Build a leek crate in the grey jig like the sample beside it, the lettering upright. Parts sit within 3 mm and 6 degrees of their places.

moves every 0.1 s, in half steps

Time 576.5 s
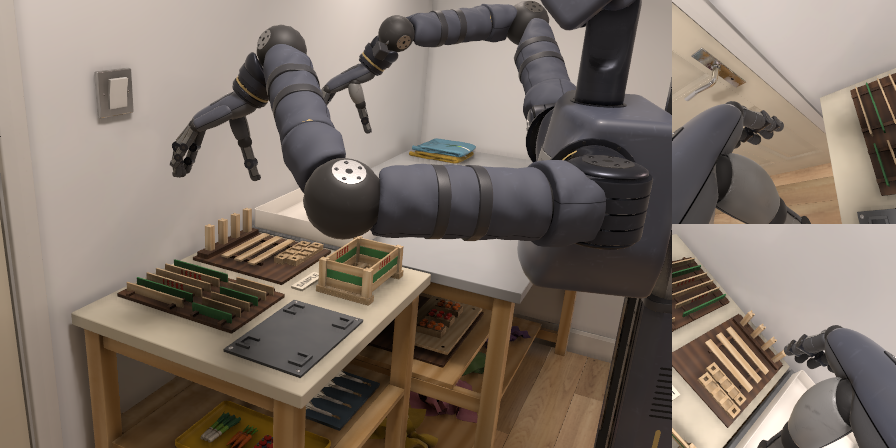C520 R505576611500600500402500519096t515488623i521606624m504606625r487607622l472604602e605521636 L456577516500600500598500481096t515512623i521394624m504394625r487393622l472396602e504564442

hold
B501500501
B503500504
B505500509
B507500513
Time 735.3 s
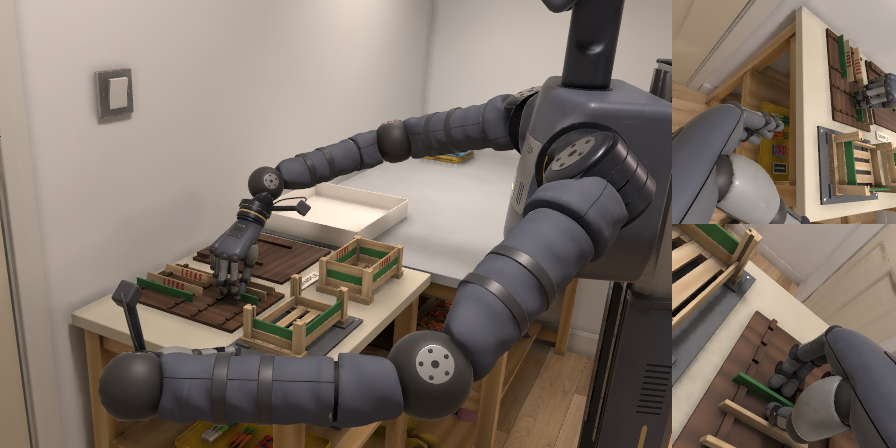C520 R458649554497600494452493413012t515533624i524561625m507560625r490540566l478539559e536585617 L458628456559526577576451458096t515512623i521394624m504394625r487393622l472396602e528602410

hold
Rt500505500i500495500m500495500
Rt500505500i500494500m500495500
Rt500505500i500495500m500495500
Rt500503499i500499499m499499499
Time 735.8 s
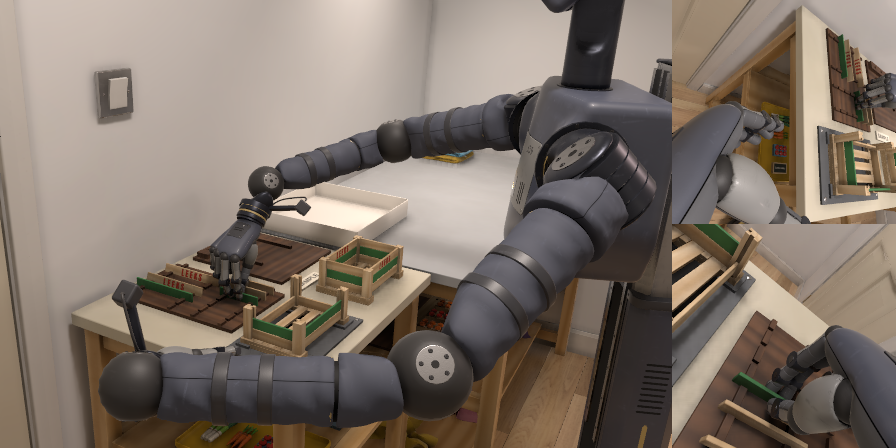C520 R458649554497600494452493413001t515538625i524554626m507554626r490540566l478539559e536585617 L458628456559526577576451458096t515512623i521394624m504394625r487393622l472396602e528602410

Rt501508497i499498498m499498498r500500498l501500498
Rt501510496r500500497
R502492499i499495499m500495498l501501497
R504472498r500500497
R519450494i499494498r500500497l501500498
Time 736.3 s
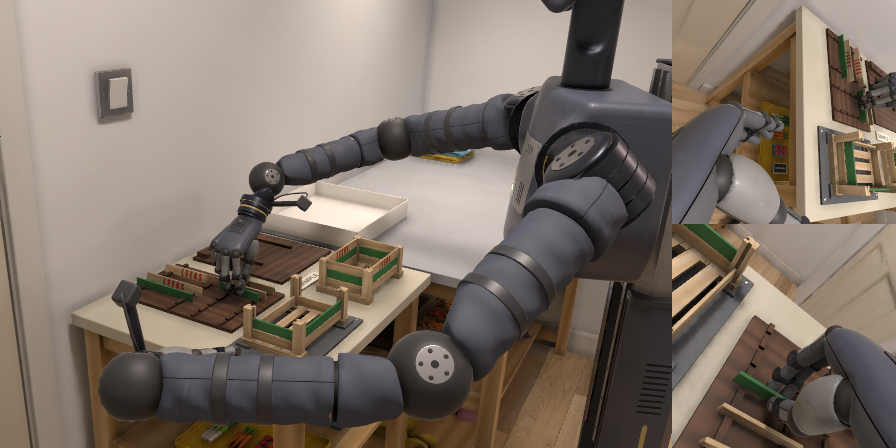C520 R458645554497600494452493413000t515539624i524554626m507554625r490540562l479540556e536584618 L458628456559526577576451458096t515512623i521394624m504394625r487393622l472396602e528602410

R544434485r500500497l500500498
R565428478
R575424476i499497499r500500497l500500498
R584440472e529460537
R595470467r500501497l500501498e532474534
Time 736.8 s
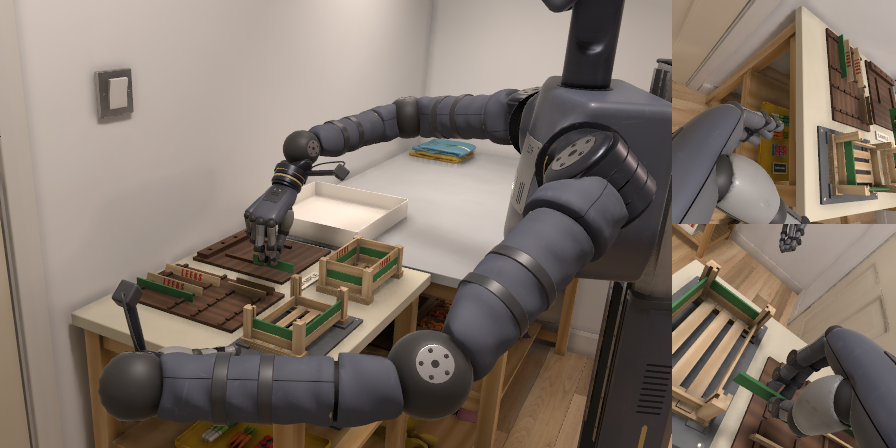C520 R478628548496600494452493413000t515539624i524554626m507554625r491540559l479540553e543574628 L458628456559526577576451458096t515512623i521394624m504394625r487393622l472396602e528602410

R597494466e528488525
R591504469
R572510475i499495498r499501499l500501499
R547516484
R525514491
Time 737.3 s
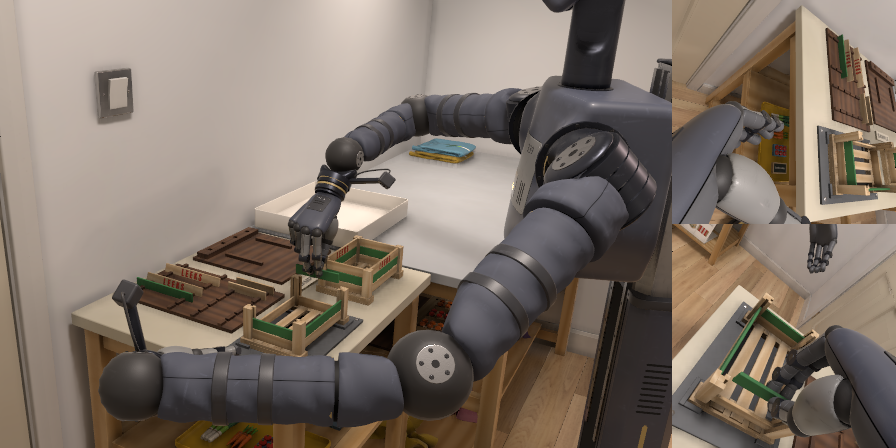C520 R497630541496600494452493413000t515539624i524553625m507554625r490541557l478541552e550573633 L458628456559526577576451458096t515512623i521394624m504394625r487393622l472396602e528602410

R509508496i499496499r500502499
hold
R500500500
hold
R501502502498500501500
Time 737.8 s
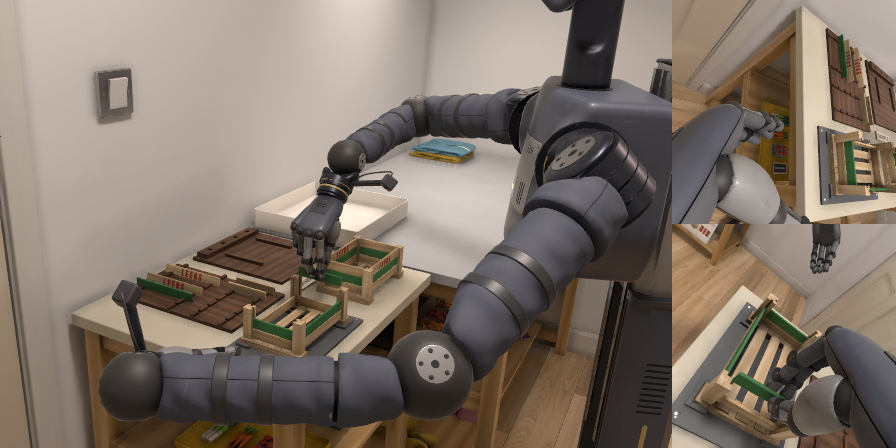C520 R497630541497600494452493413000t515539624i524554626m507554625r490543556l478542551e550574633 L458628456559526577576451458096t515512623i521394624m504394625r487393622l472396602e528602410

R500504504496502502500
R500508504496502502500
R501510502
R500516500
R500526500
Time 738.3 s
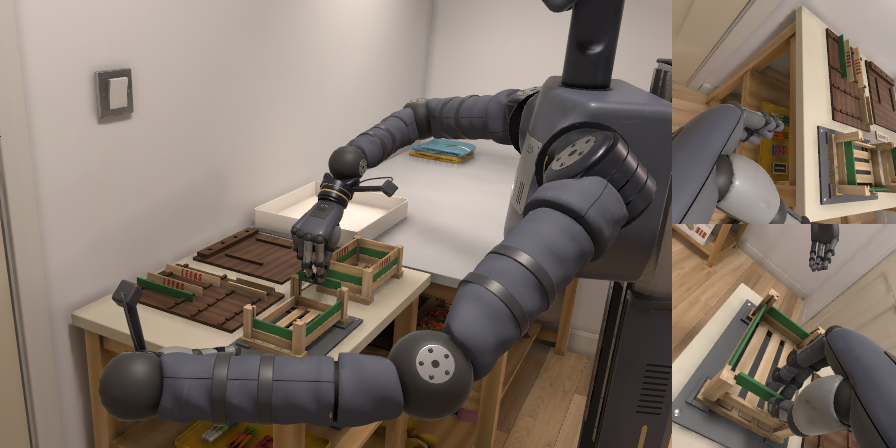C520 R497634541496600492451491413000t515539624i524554626m507554625r490543556l478542551e551575634 L458628456559526577576451458096t515512623i521394624m504394625r487393622l472396602e528602410

R500532500
R500532500
R500528500
R500522500
R502514499
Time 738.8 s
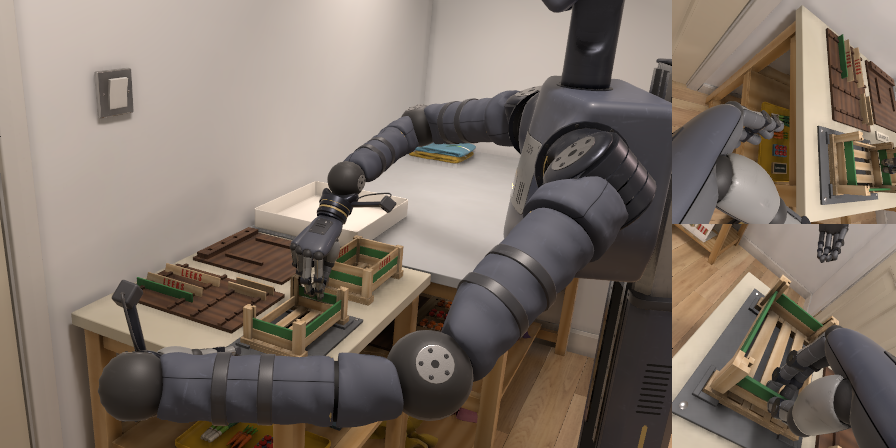C520 R497641541496600492451491413000t515539624i524554626m507554625r490543556l478542551e551579633 L458628456559526577576451458096t515512623i521394624m504394625r487393622l472396602e528602410

hold
hold
hold
Rt501504499i499498499m500498499
Rt500499500i500499500m500499500
R500500500t500498500i500502500m500502500
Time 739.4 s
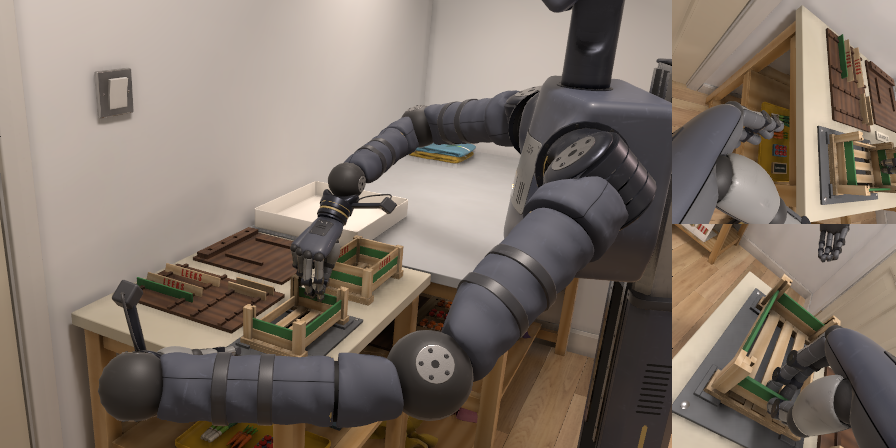C520 R497641541496600492451491413002t515537625i524554626m507554625r490543556l478542551e551579633 L458628456559526577576451458096t515512623i521394624m504394625r487393622l472396602e528602410

R500494500t500498500i500503500m500503500
R498476501t500497500i500505500m500505500
R490456502t500496500i500506500m500505500r500499502l500499502e495476502
R462444508503500503500r500500504l500499504e483468496
R431444513504500505500r500499503l500499503e473470488
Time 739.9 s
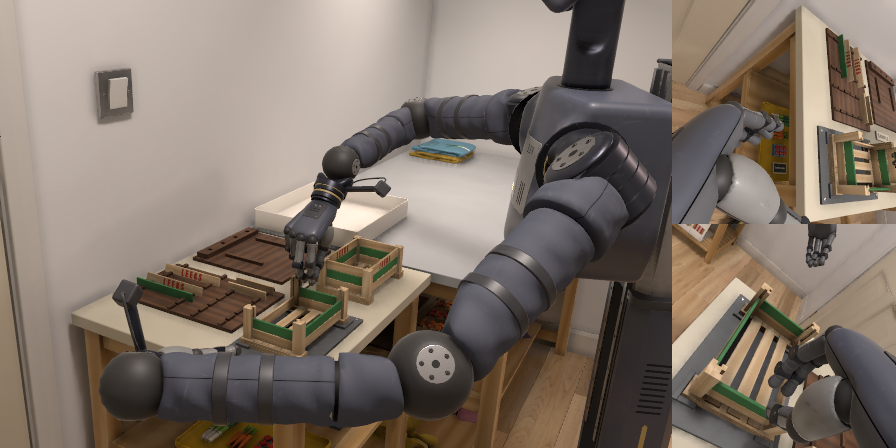C520 R492632543494600494451492413012t515533624i524561626m507560625r490542559l478541554e550575633 L459628456559526577576451458096t515512623i521394624m504394625r487393622l472396602e528602410

R407466517502500505500r500498506l501498503e467482479
R393492520502500505500l501498503
R390512522505500507500r500500503l501499503
R391522521505500507500r500500502
R393526520506500508500r500500502l500500502
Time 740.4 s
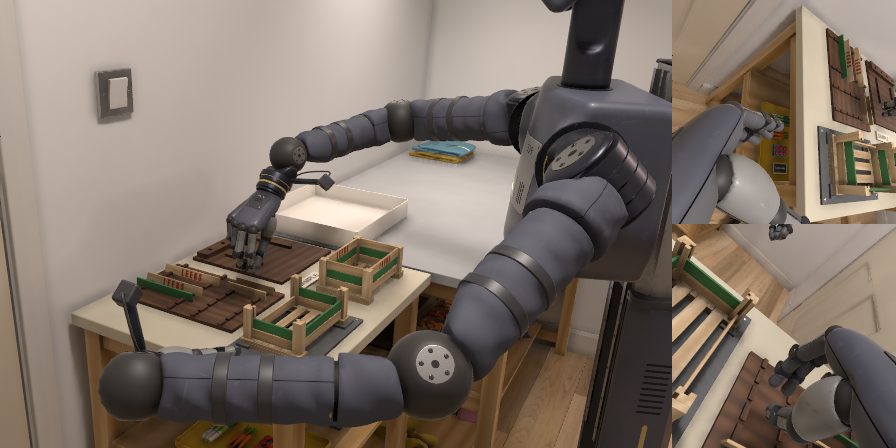C520 R463632548490599497452492413013t515533624i524561626m507561625r490541564l479539558e539575624 L458628456559526577576451458096t515512623i521394624m504394625r487393622l472396602e528602410

R393528520504500509500
R394530522504500509500r500500502e452520436
R394530522505500507500r500500501e451520423
R401530519505500507500e454520415
R415532515503500507500e460518413
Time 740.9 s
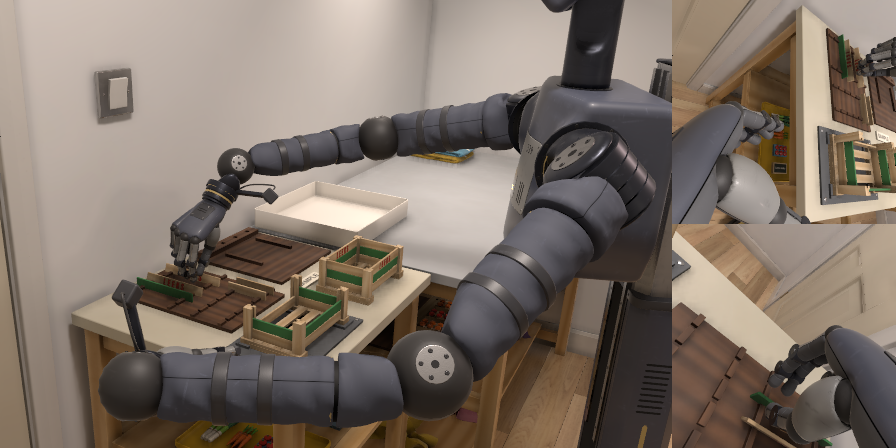C520 R435640553484599500453492412013t515533624i524561626m507561625r490540566l479539559e526581604 L458628456559526577576451458096t515512623i521394624m504394625r487393622l472396602e528602410

R436528513503500507500
R458524509
R481514506
R495504502
hold
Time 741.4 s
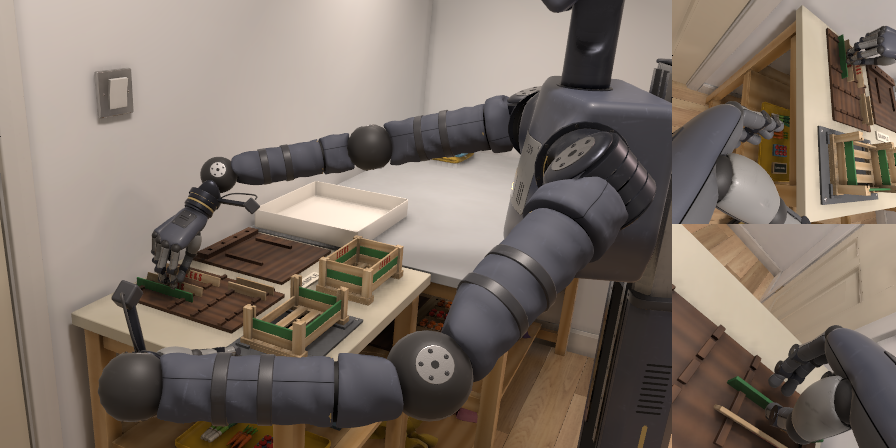C520 R427644555482598501453492412013t515533624i524561626m507561625r490540566l479539559e521583591 L458628456559526577576451458096t515512623i521394624m504394625r487393622l472396602e528602410

hold
R501512497503500501500
R501522497504500500500
R502524499
R500518500
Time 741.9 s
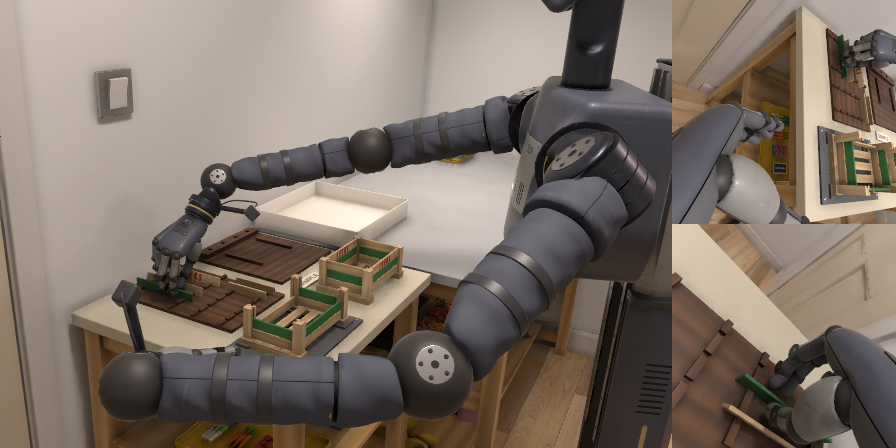C520 R428648555481598503453494412013t515533624i524561626m507561625r490540566l479539559e521584589 L458628456559526577576451458096t515512623i521394624m504394625r487393622l472396602e528602410

R500512500
R500506500
hold
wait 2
R500500500t500505500i500494500m499495500
hold
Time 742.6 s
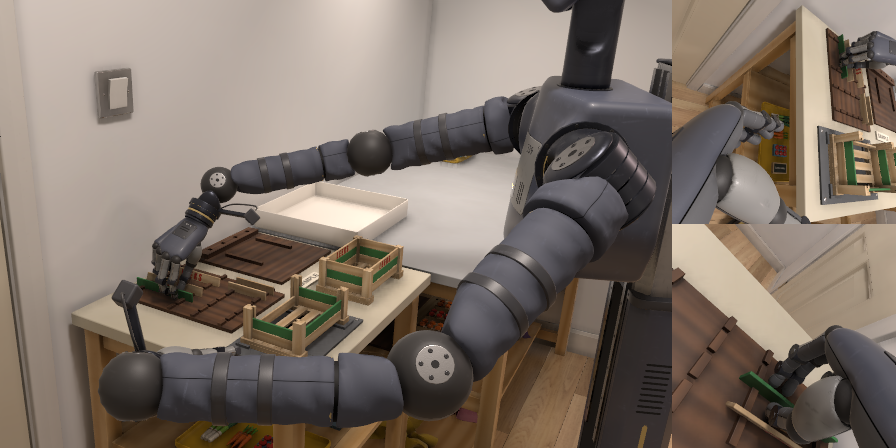C520 R427649555481598503453494412011t515533624i524560626m507560625r490540566l479539559e521585588 L458628456559526577576451458096t515512623i521394624m504394625r487393622l472396602e528602410

Rt500505500i500493500m500495500
Rt500505500i499493500m500495500
Rt500505500m500495500
Rt500503499i499497499m500499499
Rt501507497i499496498m500498498r500500498l500501499
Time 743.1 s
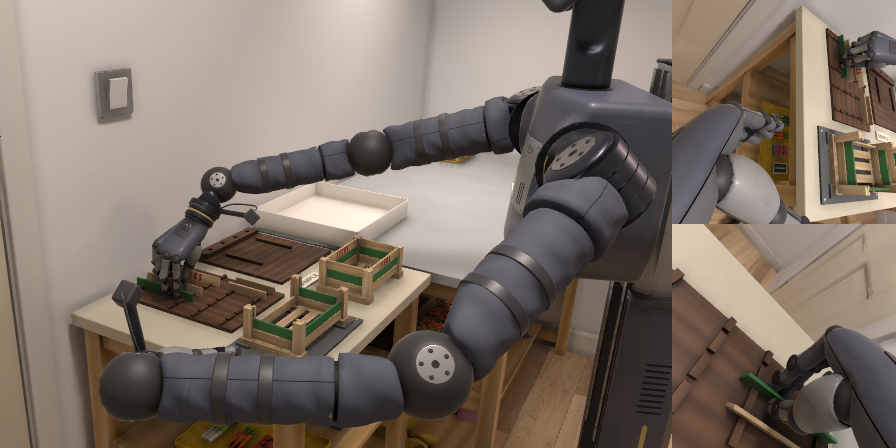C520 R427649555481598503453494412001t515538625i524553627m506554626r490540566l479539559e521585588 L458628456559526577576451458096t515512623i521394624m504394625r487393622l472396602e528602410

Rt501510496m500498498r500500497l501500497
R503490501t501509497i499495498l501501497
R506470499500496500500t501509497i499494498m499495498r500500497
R521458493500482500500r500500497l501501498
R546460484500462500500l500500498
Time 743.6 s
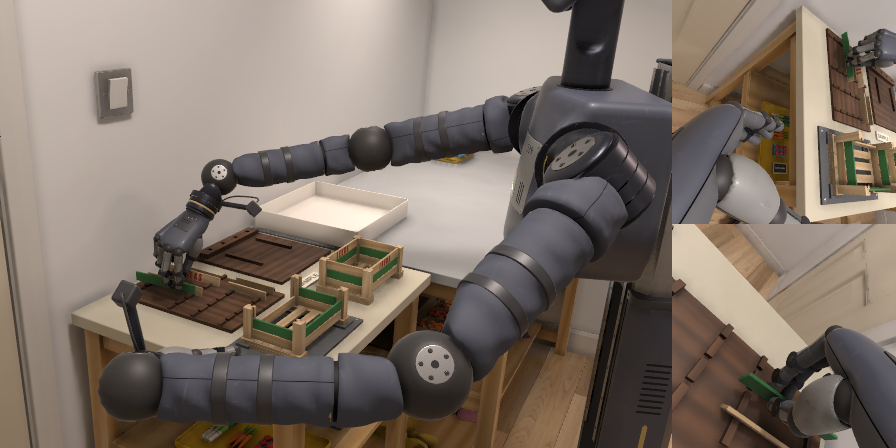C520 R429644554481598502458494409000t515539624i524553626m506554625r490541562l479540556e521583592 L458628456559526577576451458096t515512623i521394624m504394625r487393622l472396602e528602410

R563466479500450500500r500500497l500500498
R567470479499444498500e508490527
R569474478499442498500r500501497l500501498e504488518
R569476478499440498500
R568476477499440498500
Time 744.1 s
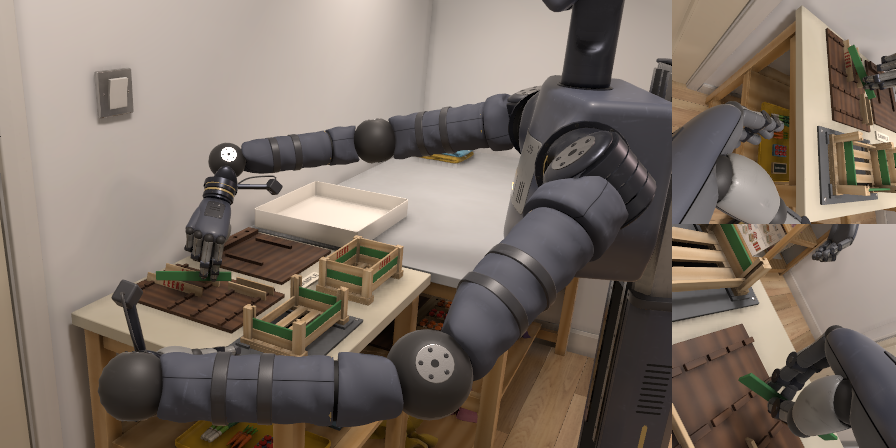C520 R447636548483598493508494400000t515539624i524553626m506554625r490541558l479540553e524581600 L458628456559526577576451458096t515512623i521394624m504394625r487393622l472396602e528602410

R568478477501442497500r499501498l500501498
R569478478501442497500
R569480478499440498500
R568482477499440498500e496490495
R569484474499440498500
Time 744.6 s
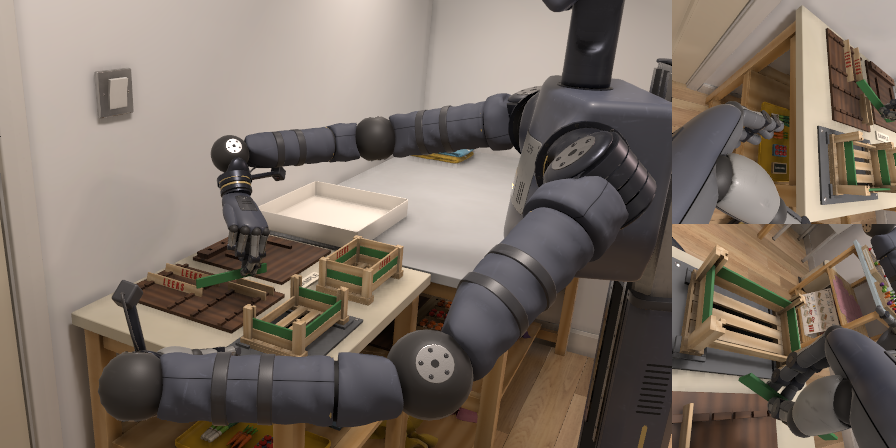C520 R466631542489598485558494419000t515539624i524553626m506554625r490542556l478541551e524580600 L458628456559526577576451458096t515512623i521394624m504394625r487393622l472396602e528602410

R567486477499444498500
R560492478499448498500
R547502484501458497500
R534512487502472499500
R519514494500484500500
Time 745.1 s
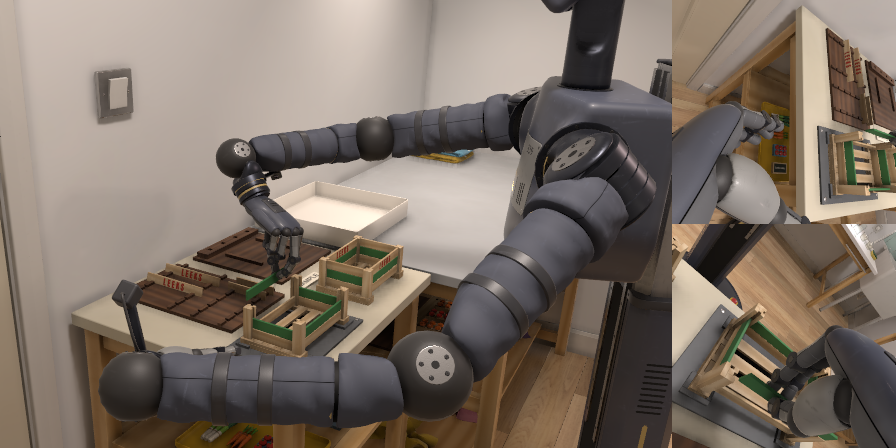C520 R480630537496598483586494450000t515539624i524553626m506554625r490542556l478541551e523580598 L458628456559526577576451458096t515512623i521394624m504394625r487393622l472396602e528602410

R508508499499492498500
hold
hold
R500502500497506497500
R501504502494510496500
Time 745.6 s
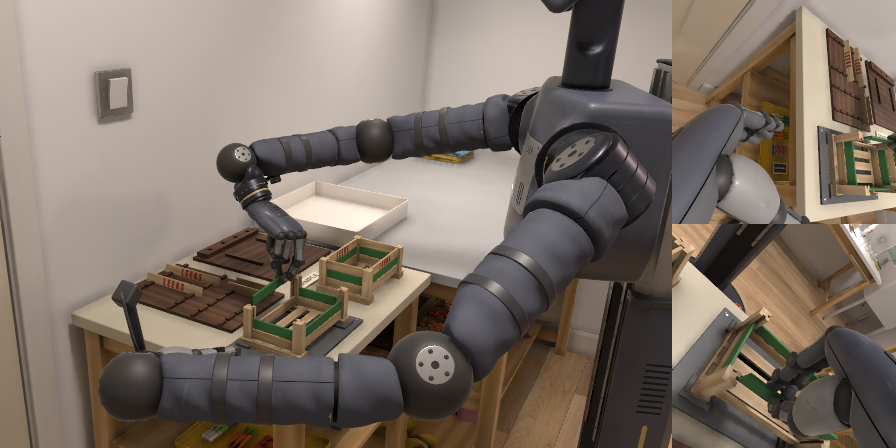C520 R481631537498598481587492452000t515539624i524553626m506554625r490542556l478541551e523581597 L458628456559526577576451458096t515512623i521394624m504394625r487393622l472396602e528602410

R501508502
R500512500
R500520500498500501500e502504499
R500530500e502506499
R500534500
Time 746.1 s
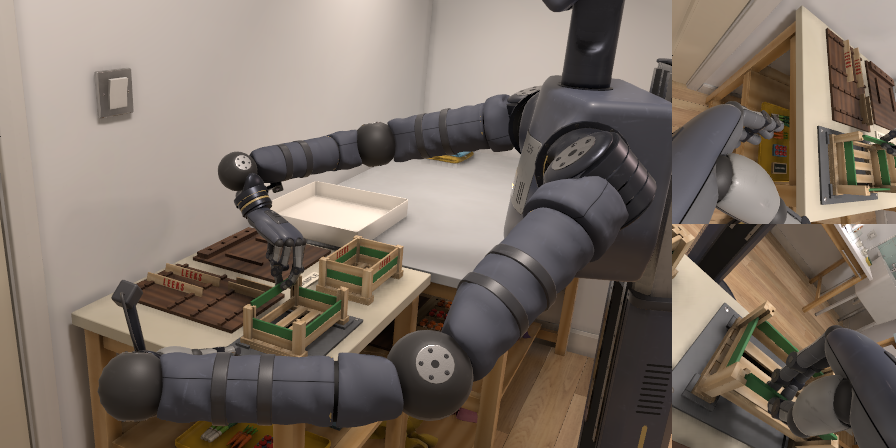C520 R481636537498598479586490449000t515539624i524553626m506554625r490542556l478541551e524583598 L458628456559526577576451458096t515512623i521394624m504394625r487393622l472396602e528602410

R500532500
R500524500i498494497m500496498r500501499
R500516500
R501508502
hold
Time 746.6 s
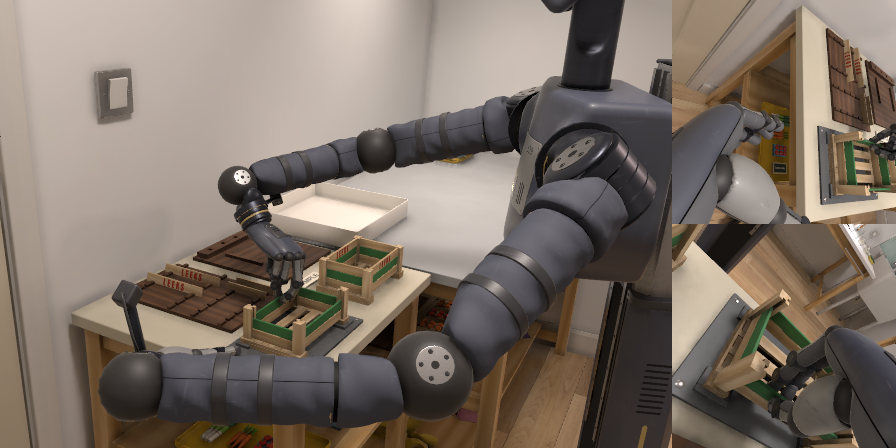C520 R481641537498598479586490450000t515539624i524553625m506554625r490543556l478542551e524586596 L458628456559526577576451458096t515512623i521394624m504394625r487393622l472396602e528602410

hold
hold
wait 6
Rt501508498i499495499
R502498499501500502500t501503499i499498499m500499499
Rt500499500i500501500m500501500
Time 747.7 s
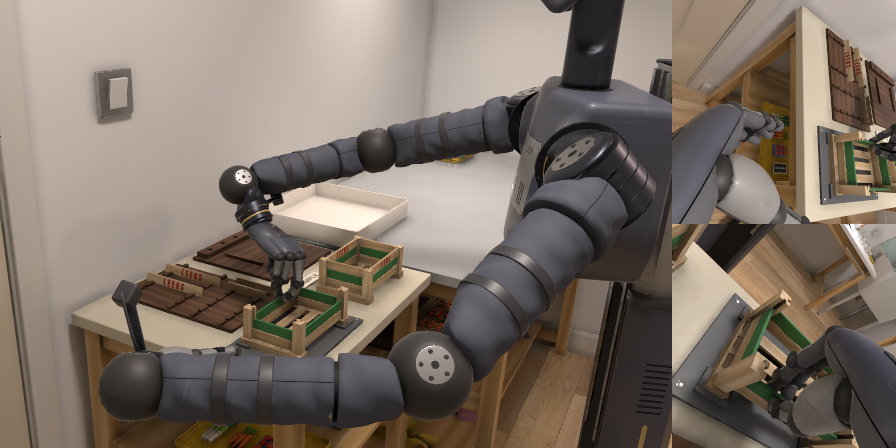C520 R481641537498598479586491449001t515538624i524553626m506554625r490543556l478542551e524586597 L458628456559526577576451458096t515512623i521394624m504394625r487393622l472396602e528602410

R500494500t500498500i500502500m500502500
R498478501t500497500i500503500m500503500
R495460504500506500500t500496500i500504500m500504500
R475464522500524500500i500506500m500505500r500499504l500499503
R451478539499542498500
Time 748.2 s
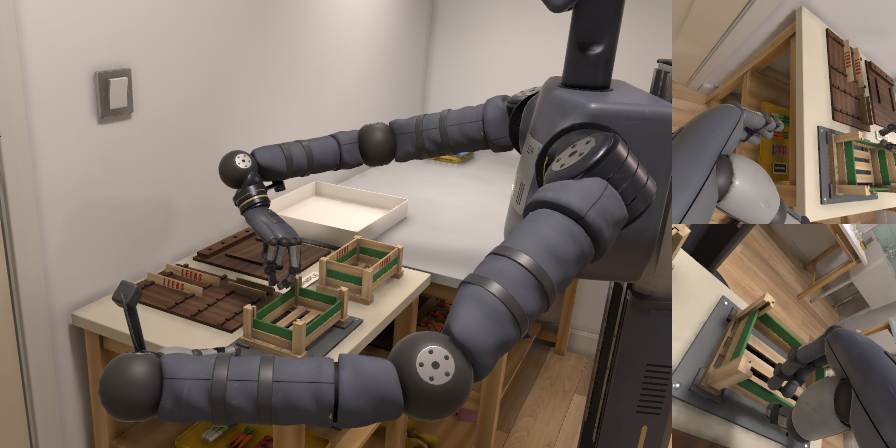C520 R477635540495598480579491439011t514533624i524559626m506560625r490542558l478541552e524583600 L458628455559526577576451458096t515512623i521394624m504394625r487393622l472396602e528602410

R441492550499552498500r500498507l501498506
R437502551498556501500r500499504l500499504e513494529
R437506551498558501500t501500500l500500502
R437506551500556500500r500500502l500500502
R439508551500556500500r500500502
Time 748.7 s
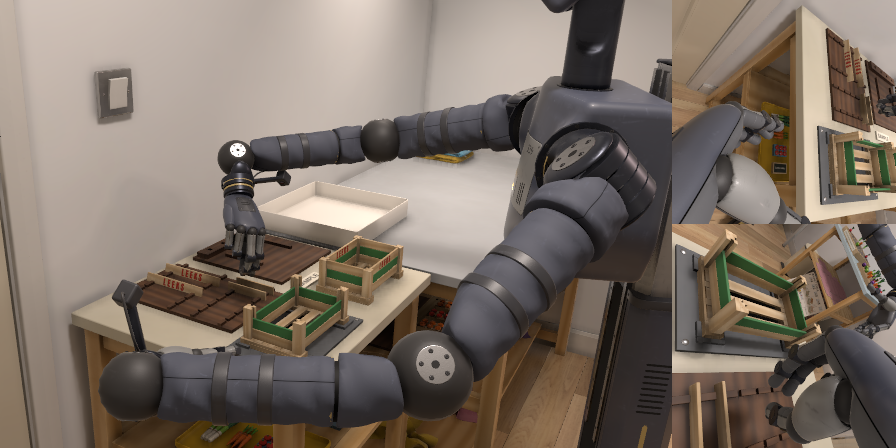C520 R460635554487598484538490408013t515533624i524561626m506561625r490541563l478540557e527582606 L458628456559526577576451458096t515512623i521394624m504394625r487393622l472396602e528602410

R437510550500556500500r500500502
R437512551500556500500r500500502l501500502
R437512551500556500500
R437512550500556500500e503496503
R438514549500556500500e497496499
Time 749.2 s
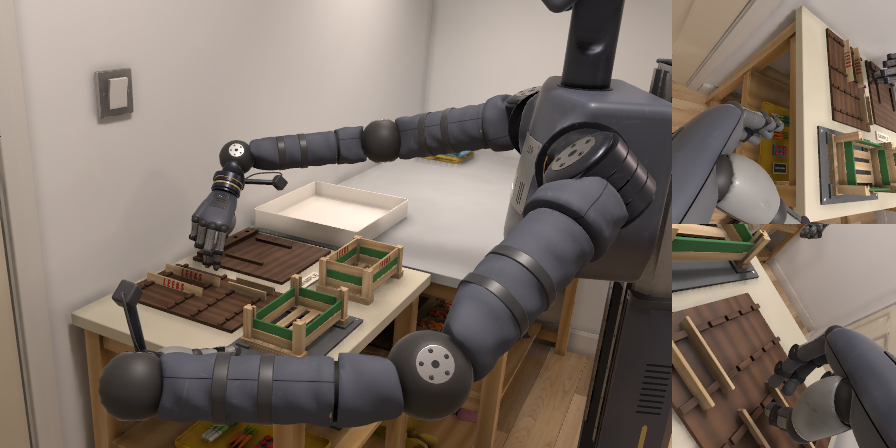C520 R443639568481598492486490402013t515533624i524561626m506561625r490541566l479539560e528583607 L458628456559526577576451458096t515512623i521394624m504394625r487393622l472396602e528602410

R441516545501552502500e496498495
R446516541501546502500
R457516532500536500500
R469516520500526500500
R484510509501514502500
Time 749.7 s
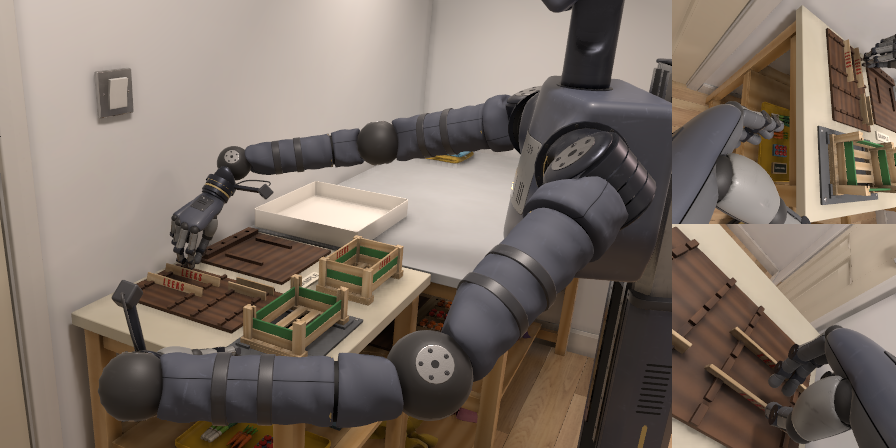C520 R431643577480598499453489412013t515533624i524561626m506561625r490541566l479539560e526583603 L458628456559526577576451458096t515512623i521394624m504394625r487393622l472396602e528602410

hold
hold
hold
R503514501505498498500
R503526501507498497500
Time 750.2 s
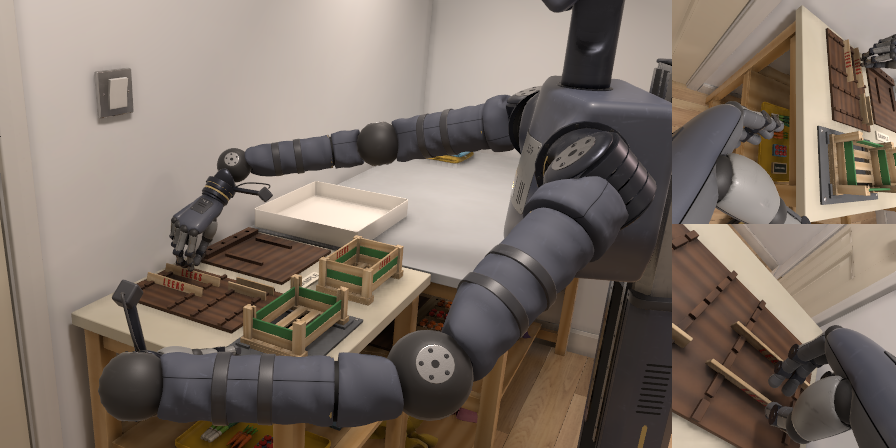C520 R431645578481598501453492412013t515533624i524561626m506561625r490541566l479539560e526584603 L458628456559526577576451458096t515512623i521394624m504394625r487393622l472396602e528602410

R502526499505498498500
R500520500
R499512498
R498506496
R498502496
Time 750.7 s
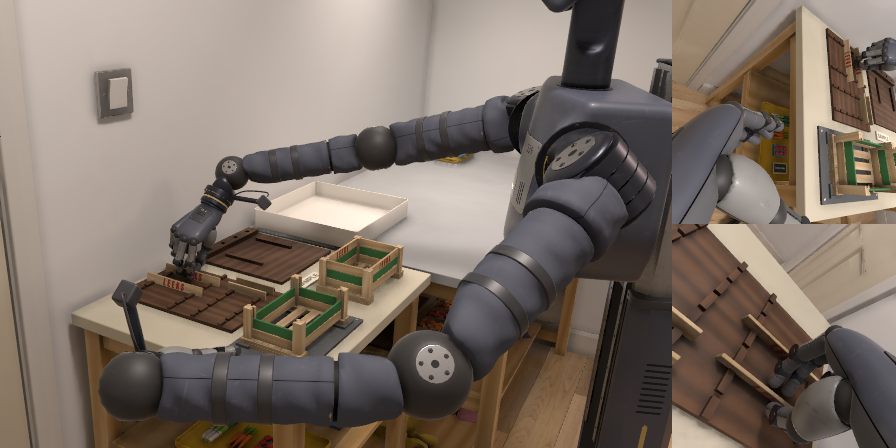C520 R431649577481598503454493412013t515533624i524561626m506561625r490541566l479539560e525585599 L458628456559526577576451458096t515512623i521394624m504394625r487393622l472396602e528602410

hold
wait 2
Rt500505500i500494500m500495500
hold
Rt500505500i499494500m500495500
Rt500505500i499493500m500495500
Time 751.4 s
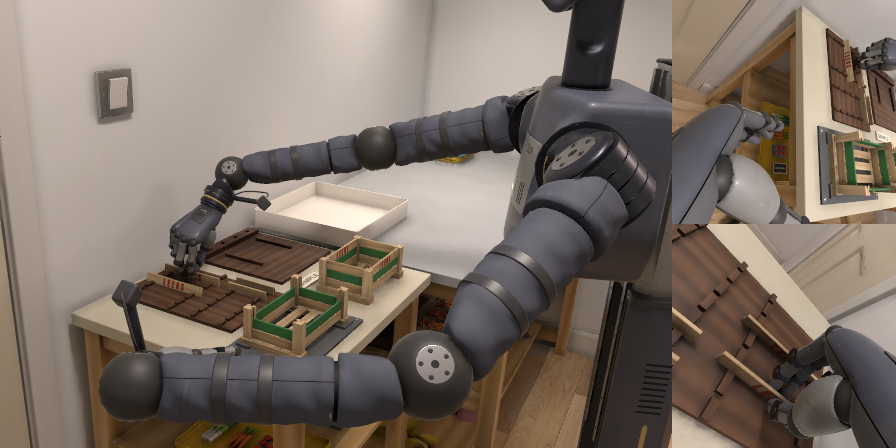C520 R431649577481598503454494412003t515537624i524556626m506556625r490541566l479539560e525585599 L458628456559526577576451458096t515512623i521394624m504394625r487393622l472396602e528602410

Rt500505500m500495500
Rt500501500i500497499m500499500
Rt500506498i499496498m500499499r500500499l500500499
R501502502t501510496i499495498m500497498r500500497l500500497
R504490498m500497498
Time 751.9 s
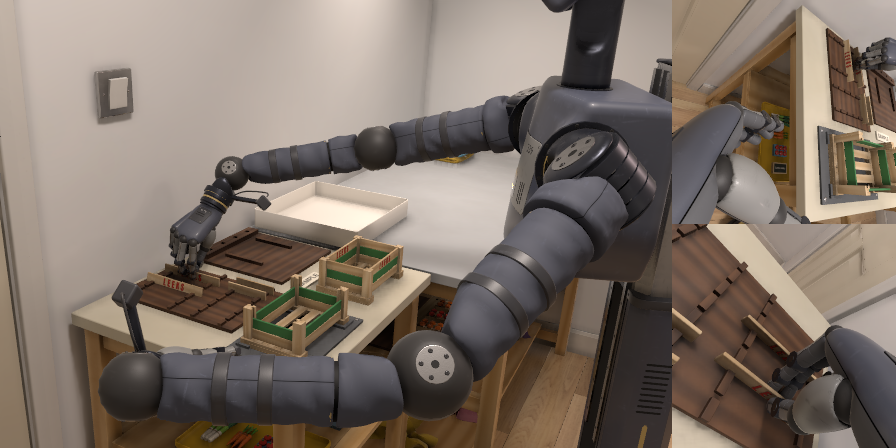C520 R431649577481598503454494412000t515539625i524554626m506554626r490541565l479539558e525585599 L458628456559526577576451458096t515512623i521394624m504394625r487393622l472396602e528602410

R507470495500496500500t501510497i498493498m500495498r500500497
R524454481500484500500r500500497l501501498
R553450457500466500500l501501498
R574452439499452498500r500500497l501501498e524486546
R581456432499446498500l500500498e517484534
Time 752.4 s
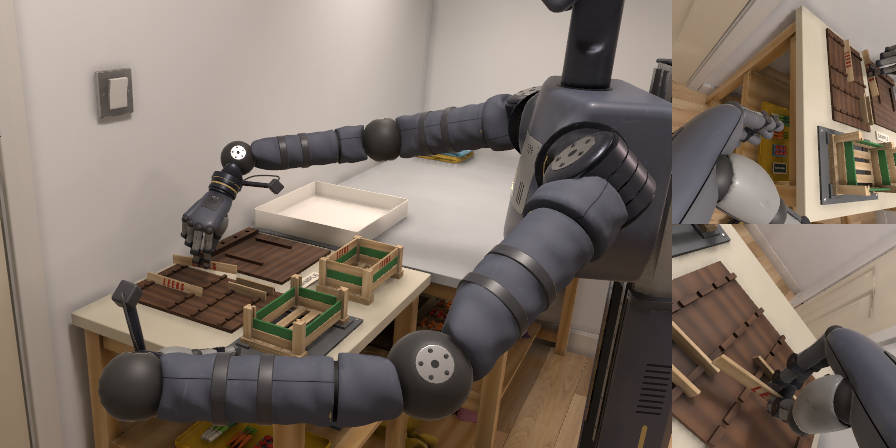C520 R441639569481598499474494404000t515539625i524553626m507554626r490541560l479540555e529582609 L458628456559526577576451458096t515512623i521394624m504394625r487393622l472396602e528602410

R584460428499444498500r500501497l500500498e512488523
R586464427499442498500e508490514
R586464427497442499500r500501498l500501498e500492504
R588466427499442498500e497494497
R587474425499442498500e491496489
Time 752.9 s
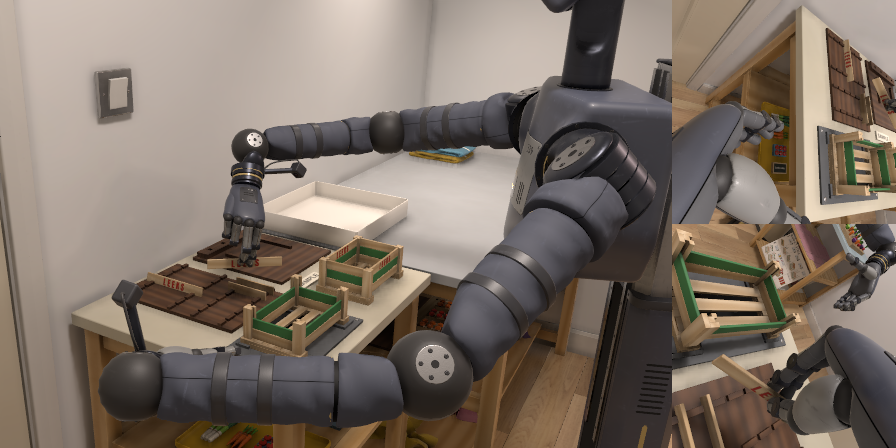C520 R464629549485598490526494404000t515539625i524553626m507554626r490541557l478541552e531579613 L458628456559526577576451458096t515512623i521394624m504394625r487393622l472396602e528602410

R588486422499440498500r500501499l500501499e487500480
R588498422499440498500e484506472
R588502422499440498500e483510466
R587506425499442498500e481510460
R582508429499444498500
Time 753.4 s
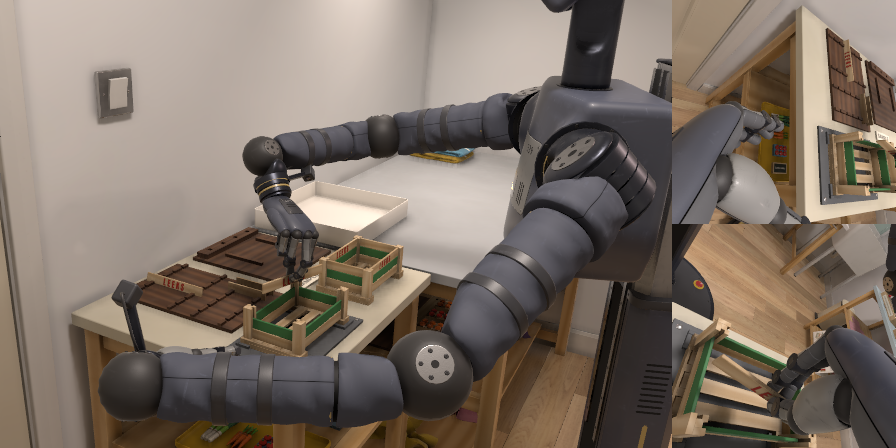C520 R488628528493598483573494432000t515539625i524553626m507554626r490542556l478542551e527580605 L458628456559526577576451458096t515512623i521394624m504394625r487393622l472396602e528602410

R568512442499454498500
R548516459500468500500
R526514480500482500500
R510506493
hold
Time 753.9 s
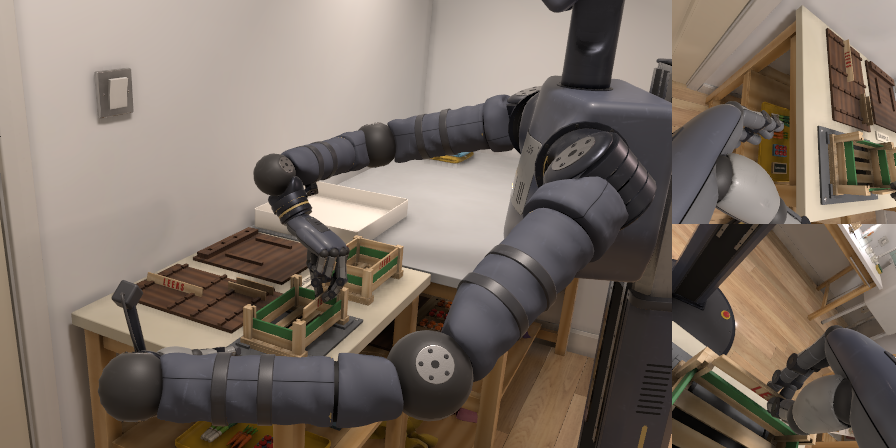C520 R500631519498598482588494454000t515539625i524553626m507554626r490542556l478542551e524583598 L458628456559526577576451458096t515512623i521394624m504394625r487393622l472396602e528602410

R500500500
hold
R499500498499504498500
R497502499501508497500
R497506499501508497500
R499510498
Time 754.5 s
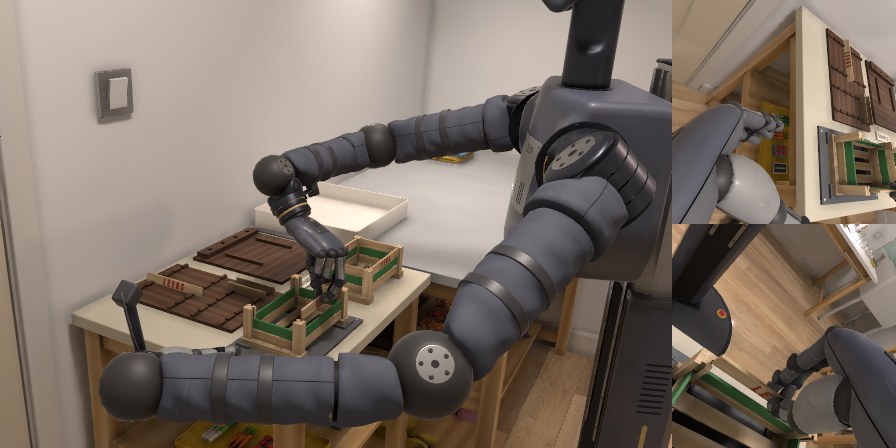C520 R500631519498598482586492450000t515539625i524553626m507554626r490542556l478542551e524584598 L458628456559526577576451458096t515512623i521394624m504394625r487393622l472396602e528602410

R500512500
R500516500
R500520500
R500520500
R500514500
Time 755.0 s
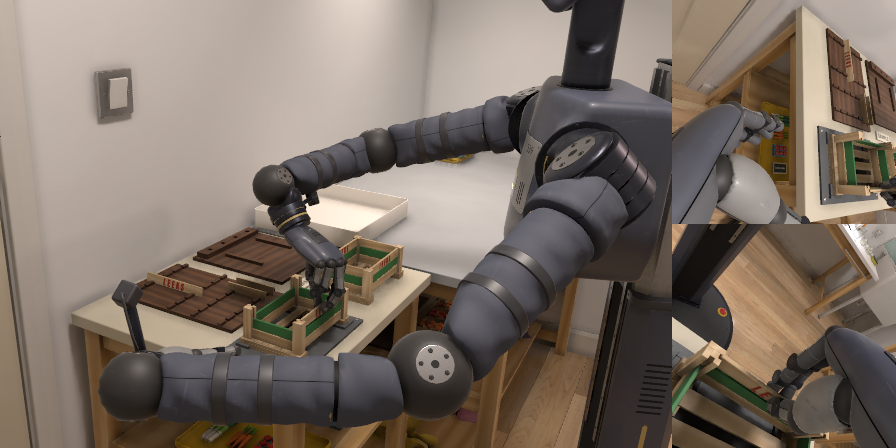C520 R499636518498598482586492449000t515539625i524553626m507554626r490542556l478542551e525586598 L458628456559526577576451458096t515512623i521394624m504394625r487393622l472396602e528602410

hold
Rt502511497i499494498r499501499
hold
hold
Rt501505498i499497499m499497499
R501500502501500502500t499500500i499500500m500499500r501500500
